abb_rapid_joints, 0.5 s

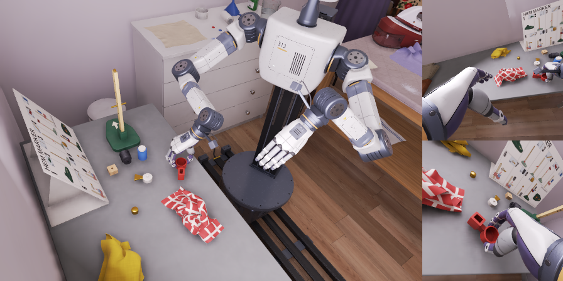R joints 57 27 -67 89 23 -97 91, 627 -168 39, 0 0 -100, 76 -65 0, 37, tips 15 20 124, 24 72 125, 6 72 125, -10 40 59, -21 39 53. L joints 64 36 -35 102 62 -90 43, 595 142 287, -6 -33 -94, -99 16 0, 96, tips 15 12 123, 21 -106 124, 4 -106 125, -13 -107 122, -28 -104 102. Torso joints 695. Base. Camera 1312 289 991, -64 -32 -70, -53 84 10
T_ROB_R: MoveAbsJ [57.4,26.7,-67.1,88.6,23.4,-97.2,90.8], vmax, fine, tool0;
T_ROB_R: g_MoveTo 37.3;
T_ROB_R: Set_thumb [14.9,19.5,124.3];
T_ROB_R: Set_index [23.6,71.9,125.5];
T_ROB_R: Set_middle [6.3,71.8,124.8];
T_ROB_R: Set_ring [-9.5,40.1,59.3];
T_ROB_R: Set_little [-21.1,39.5,53.5];
T_ROB_L: MoveAbsJ [63.5,35.8,-35.2,102.5,62.0,-90.1,43.3], vmax, fine, tool0;
T_ROB_L: g_MoveTo 96.0;
T_ROB_L: Set_thumb [15.1,12.0,123.1];
T_ROB_L: Set_index [21.1,-105.7,124.2];
T_ROB_L: Set_middle [4.0,-106.2,125.3];
T_ROB_L: Set_ring [-12.5,-106.9,121.5];
T_ROB_L: Set_little [-28.1,-104.4,102.2];
Set_torso [695.0];
Set_base [0.0,0.0,0.0];

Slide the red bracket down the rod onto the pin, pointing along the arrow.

T_ROB_R: MoveAbsJ [64.8,34.5,-62.5,96.9,32.6,-101.1,81.4], vmax, fine, tool0;
T_ROB_R: g_MoveTo 22.6;
T_ROB_R: Set_thumb [15.8,30.9,122.5];
T_ROB_R: Set_index [22.7,65.2,124.3];
T_ROB_R: Set_middle [6.3,67.2,123.8];
T_ROB_R: Set_ring [-10.0,41.5,56.7];
T_ROB_R: Set_little [-20.9,40.2,52.2];
